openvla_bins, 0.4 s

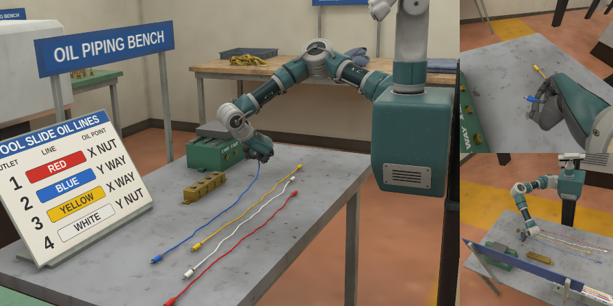R 91 24 1763, -8 72 69, 100 3 8, 1, tips 18 35 106, 18 57 108, 6 44 65, -10 42 58, -22 41 52. Base. Camera 619, -5 -95 -31

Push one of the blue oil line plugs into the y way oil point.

138 116 175 116 55 116 0 128 128 128 128 128 128 128 128 128 128 128 129 129 127 129 128 128 128
